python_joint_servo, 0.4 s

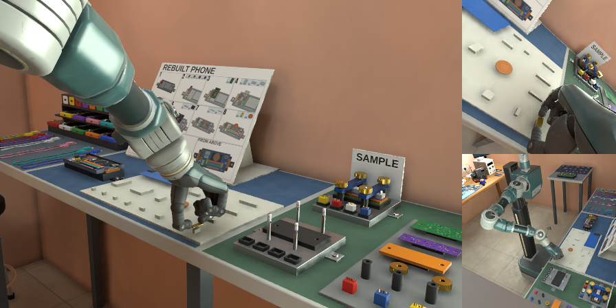R joints 68 85 -101 116 36 -37 60, 446 -344 12, 0 0 -100, 100 0 0, 8, tips 18 30 106, 18 62 108, 6 44 71, -10 40 63, -21 39 57. Torso joints 685. Base. Camera -48 -876 332, 72 65 -25, 68 -74 1
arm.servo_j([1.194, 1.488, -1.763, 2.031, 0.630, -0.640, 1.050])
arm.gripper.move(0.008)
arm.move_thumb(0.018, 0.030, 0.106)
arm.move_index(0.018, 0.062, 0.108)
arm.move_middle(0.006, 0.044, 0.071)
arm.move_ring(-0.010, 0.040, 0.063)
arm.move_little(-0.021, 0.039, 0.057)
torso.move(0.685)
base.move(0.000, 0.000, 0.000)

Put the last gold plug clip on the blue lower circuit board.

arm.servo_j([1.219, 1.515, -1.736, 2.062, 0.698, -0.673, 0.992])
arm.gripper.move(0.000)
arm.move_thumb(0.018, 0.032, 0.105)
arm.move_index(0.018, 0.060, 0.106)
arm.move_middle(0.006, 0.044, 0.067)
arm.move_ring(-0.010, 0.041, 0.059)
arm.move_little(-0.021, 0.040, 0.054)
